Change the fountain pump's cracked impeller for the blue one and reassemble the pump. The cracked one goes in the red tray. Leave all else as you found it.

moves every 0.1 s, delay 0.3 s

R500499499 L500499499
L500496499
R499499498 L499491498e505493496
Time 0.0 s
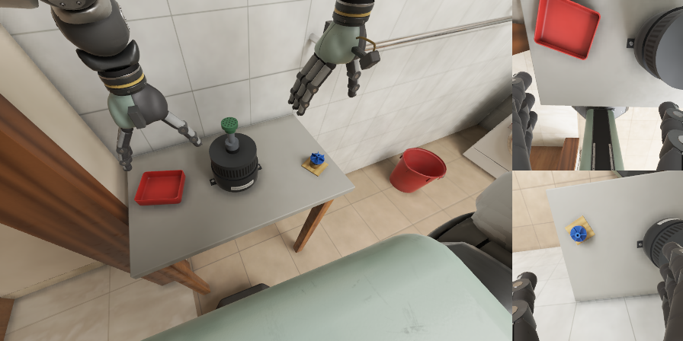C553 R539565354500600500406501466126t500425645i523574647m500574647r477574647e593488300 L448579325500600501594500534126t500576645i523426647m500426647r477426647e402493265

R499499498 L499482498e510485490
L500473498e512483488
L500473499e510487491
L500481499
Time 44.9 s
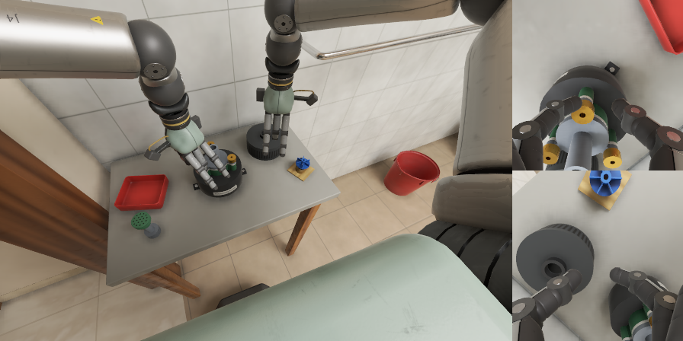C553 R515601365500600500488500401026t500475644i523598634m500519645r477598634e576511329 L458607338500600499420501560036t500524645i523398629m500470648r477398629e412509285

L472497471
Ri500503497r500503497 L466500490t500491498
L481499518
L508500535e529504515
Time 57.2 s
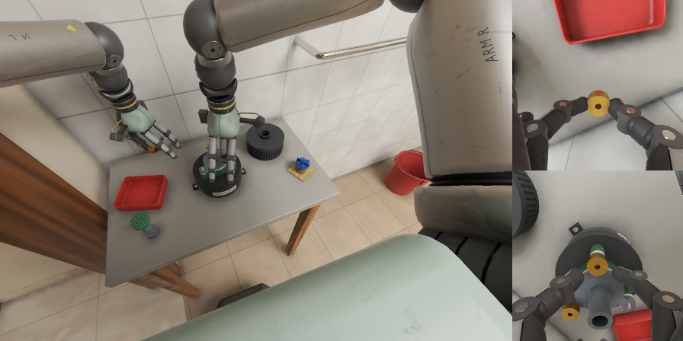C553 R481602345500600500488500401028t500476645i523602629m500522647r477602629e550507329 L416615360500600500402500519017t500519644i523413641m500484646r477422645e406522287

L499517498
L500508498501501500500t500486495m500519492
L501502499t500495499m500507498
L501501499t500501500m500499500
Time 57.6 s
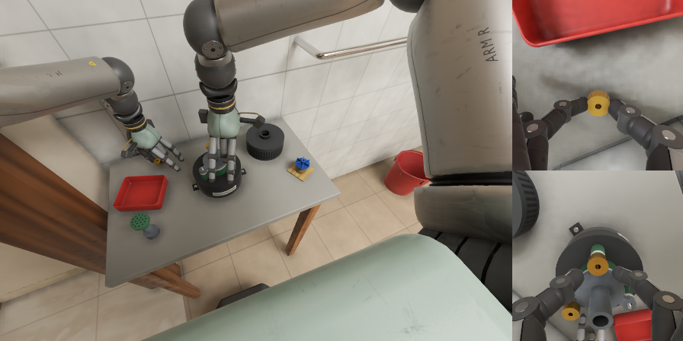C553 R481602345500600500488500401028t500476645i523602629m500522647r477602629e550507329 L414632361500600499402501521017t500519644i523413641m500484646r477422645e405534290

hold
Lt500501500
Lt500502500m500500499
Lt500504500i500499499m500498500r500498499
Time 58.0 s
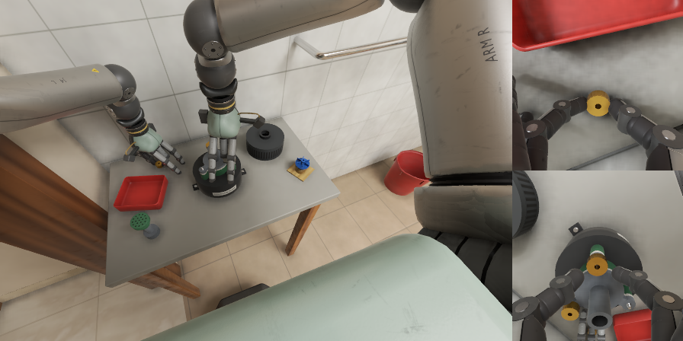C553 R481602345500600500488500401028t500476645i523602629m500522647r477602629e550507329 L414634362500600500402500522019t500520645i523413641m500483646r477422645e404536291

Lt500509500i500494496m500493500r500491496
R503501499 L501497498t500506500m500497500
R507505498 L500490498t500505501
R510509497 L500486499500502500500t500501501i500496497m500501500r500493496
R512510497 L501486498500507500500t500499500i500495496r500489493
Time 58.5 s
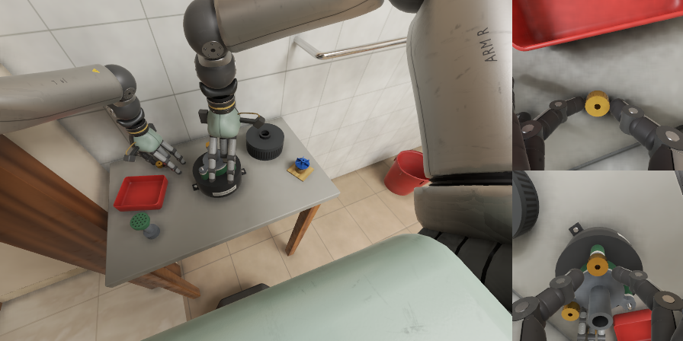C553 R481602345500600500488500401028t500476645i523602629m500522647r477602629e550507329 L414634362500600500402500522027t500523644i523410639m500478646r477418643e405536290

R510507493 L502488497500513500500t500498500i500493494r500487491
R506503485 L501490497500517500500i500493494r500489492
R491500485 L501490497500519500500i500493494r500493494e502497500
R469499494 L502491496500519500500i500493494e501497499
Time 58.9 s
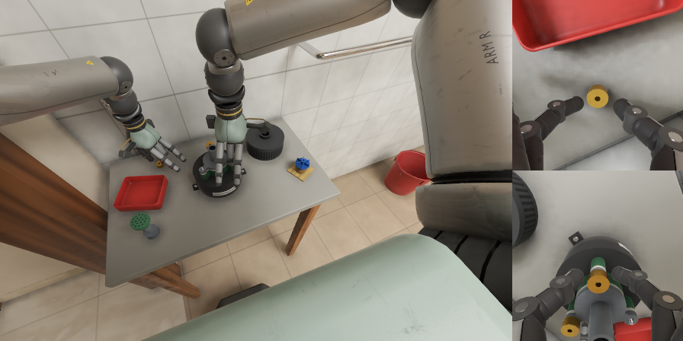C553 R486606345500600500488500401028t500476645i523602629m500522647r477602629e553509330 L414629361500600500404500529030t500526645i523406636m500478646r477407637e404533290

R464499509 L501492496500519500500i500493494r500498498e501496499
R475500523t500507499 L499492496500519499500i500496496m500499500r500496496e502494499
R506500525t500507499 L499491495500518499500r500496496e501495499
R534498511t500503500 L502490495500519500500e499499499
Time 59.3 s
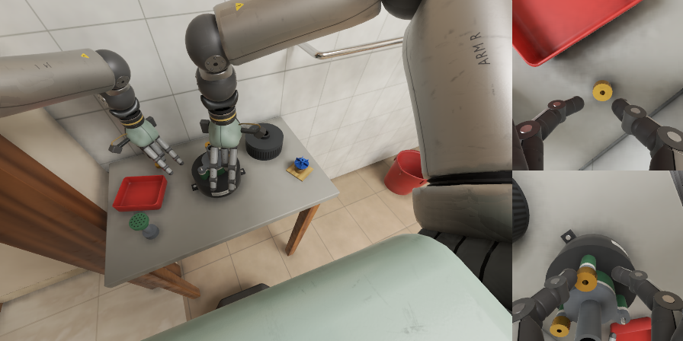C553 R479606342500600500487500401036t500468646i523602629m500522647r477602629e549509330 L414625360500600500416500554028t500524645i523400632m500478646r477401632e403529289

R538498490t500501500 L504490496501519500500r500496496e500496499
R524499474m500492498 L504491495500519500500r500496496e502494499
R492499473 L504491496500519500500r500496496
R466500487m500498500 L501492496500519500500
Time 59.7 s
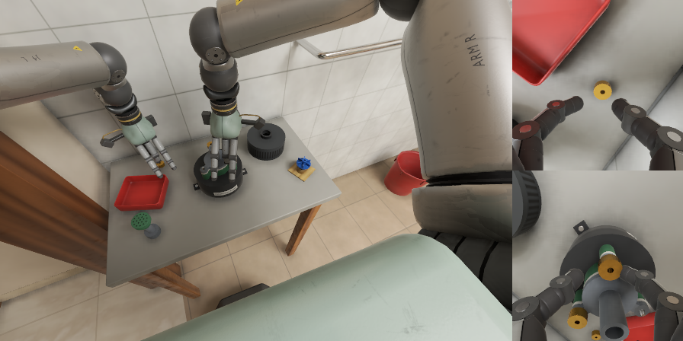C553 R485606348500600499488499401036t500476645i523602629m500530648r477602629e550510331 L415622359501600500435500576029t500524645i523398629m500477646r477401632e404527287

R463500508e463502499 L499493496500519500500e500498499
R475500522e476502499 L500493495500519499500e498500499
R507500524t500506499e503502501 L500492494500518499500r500496496
R535499510t500502500e530500502 L503490495501518500500
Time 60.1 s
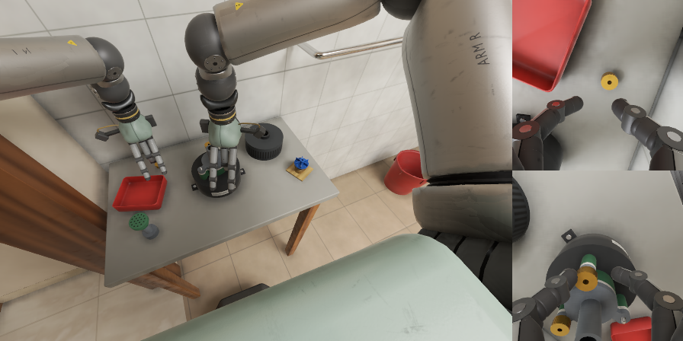C553 R479606342500600500487500401036t500469646i523602629m500522647r477602629e549509330 L416618358500600500459500591029t500524645i523398629m500477646r477401632e402523286

R538498490t500501500e534497500 L505490495501518500500
R524499474m500493498 L504490495500519500500r500496496
R493499473 L503492496500519500500e502498500
R466500488 L501493495500519500500
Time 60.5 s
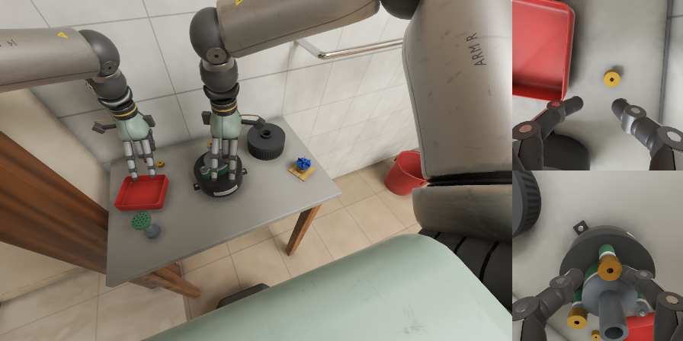C553 R485606348500600499488499401036t500476645i523602629m500530648r477602629e550509330 L417615356501600500486500599029t500524645i523398629m500477646r477401633e403520284

R463500508 L499494495500519500500r500496496
R475500522t500506498 L500492495500519500500
R507500524 L501491494500518500500
R535499511t500502499 L504491494500519500500e500496498
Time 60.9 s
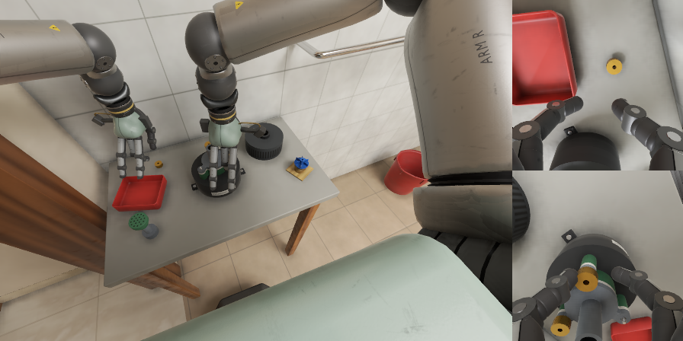C553 R479606342500600500487500401035t500469646i523602629m500522646r477602629e549508330 L417611354500600500515500599029t500524645i523398629m500477646r477402633e401517283

R538498490 L505491495500519500500r500496496e497501499
R524499474 L504491495500519500500e498501499
R492499473 L503492496500518500500e501497499
R466500487 L500492495500519499500r500494494e503493498
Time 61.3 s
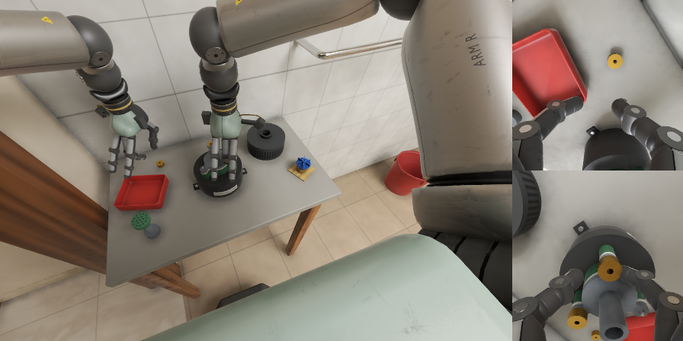C553 R485606348500600499488499401036t500476645i523602629m500530648r477602629e550510331 L418608353500600500542500591029t500524645i523398629m500477646r477402633e403514281

R463500508 L499493495500519499500
R476500522t500507499 L500493495500519499500
R507499525e502501501 L501492494500518500500r500496496e499499499
R535499510e528497501 L504491494501518500500e498500499
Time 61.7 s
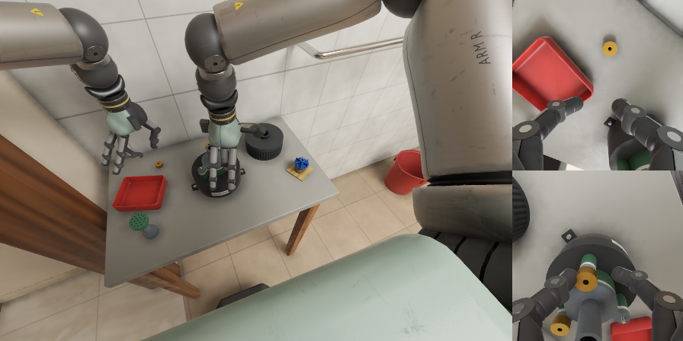C553 R479606342500600500487500401036t500469646i523602629m500522646r477602629e549509330 L418605351500600500566500575029t500524645i523398629m500477646r477402633e400512279

R538499490t500501500e534497500 L505491495500519500500e501497498
R523500474e520498499 L504492496500519500500
R493499473 L503495498500515500500
R466499488 L499499498500507500500r500496496
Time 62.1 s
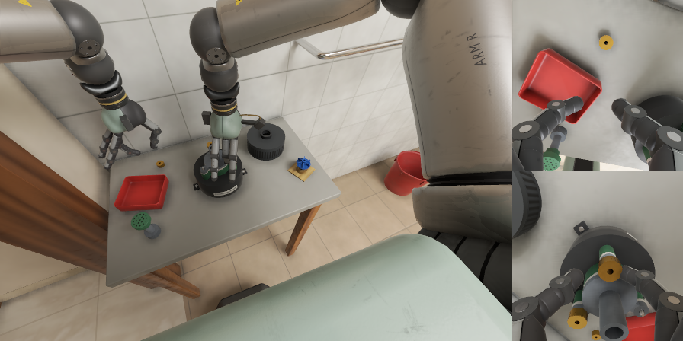C553 R485606348500600499488500401036t500476645i523602629m500530648r477602629e550509330 L420602349501600500584499554029t500524645i523398629m500477646r477401633e401510278

R463500508
R476500522
R507499524t500506499 L499499498
R535498511t500502499e529498501 Lr500496496
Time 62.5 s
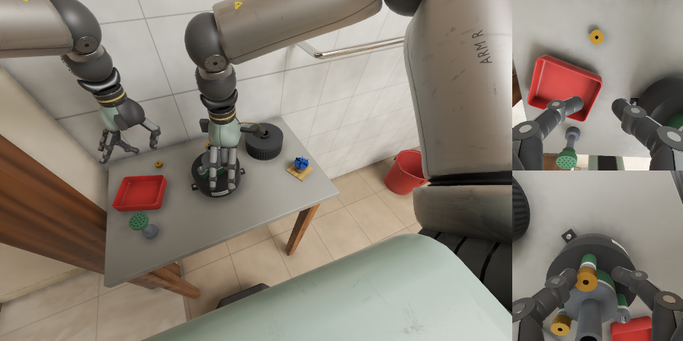C553 R479606342500600500487500401036t500469646i523602629m500522646r477602629e548508330 L420601349500600500593500538029t500524645i523398629m500477646r477402633e400508277

R537499495t500501500e532496500
R523500487
R498500487m500493499
R483500493m500498500 Lr500496496
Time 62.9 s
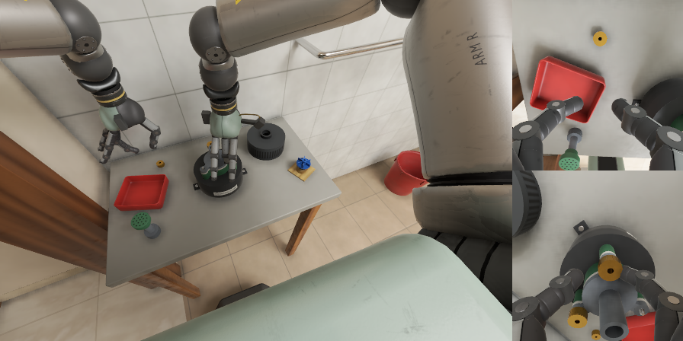C553 R485606349500600500488500401037t500476645i523602629m500530648r477602629e550509330 L420601348500600500592500538029t500524645i523398629m500477646r477402633e402507277

R483500498
R491499499m500501500
hold
Lr500496496
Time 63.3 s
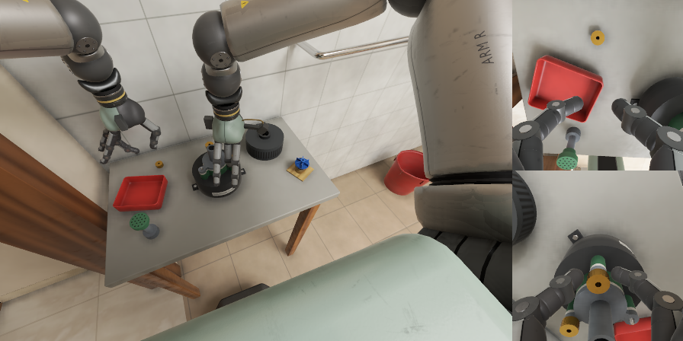C553 R483607345500600500488500401028t500476645i523602629m500522646r477602629e551509330 L420601349500600500592500538029t500524645i523398629m500477646r477402633e401508277

hold
hold
hold
hold
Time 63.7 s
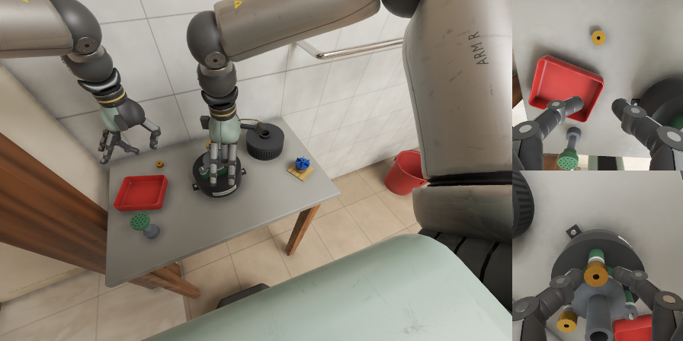C553 R481606345500600500488500401029t500476645i523602629m500523646r477602629e549509330 L420601348500600500592500538029t500524645i523398629m500477646r477402634e401508277

L501500499r500496496
hold
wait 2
R510499498
R517499496 Lr500496497
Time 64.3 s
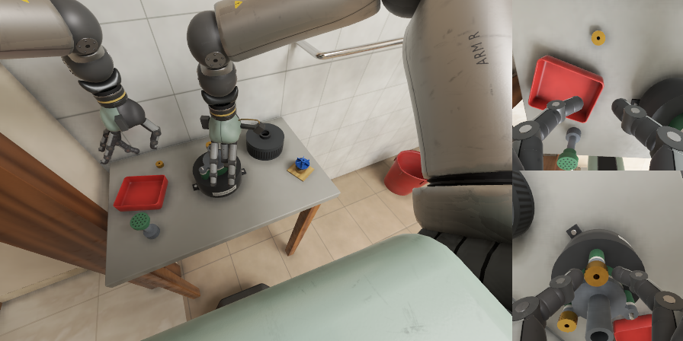C553 R481606345500600500488500401029t500476645i523602629m500523646r477602629e549509330 L420601349500600500592500538029t500524645i523398629m500477646r477403634e401508277

R515499489
R504499484
R481499490 Lr500496496
R463500501
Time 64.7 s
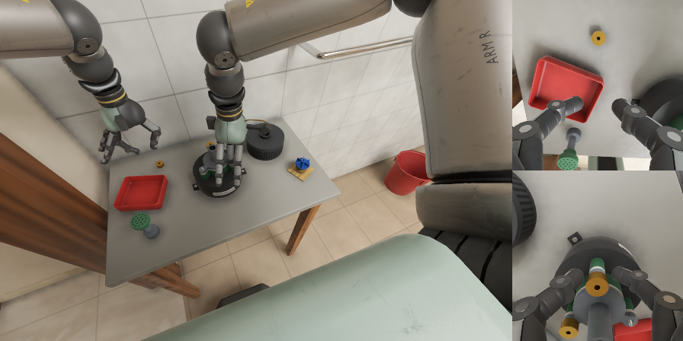C553 R486606344500600500488500401029t500476645i523602629m500523646r477602629e553509330 L420601349500600500592500538029t500524645i523398629m500477646r477402634e401508277

R467499517e469502499 Lr500496497
R490500526t500508498e487502499
R521498519t500504499e517500501
R540498501e535498501
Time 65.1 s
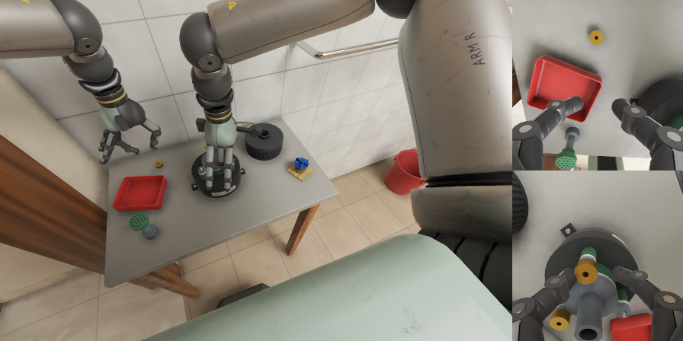C553 R477606343500600500488500401034t500471646i523602629m500523646r477602629e547509330 L420601349500600500592500538029t500524645i523398629m500477646r477401632e400508277

R533499481
R509500470m500491498
R477500479m500497500
R460500497t500499500
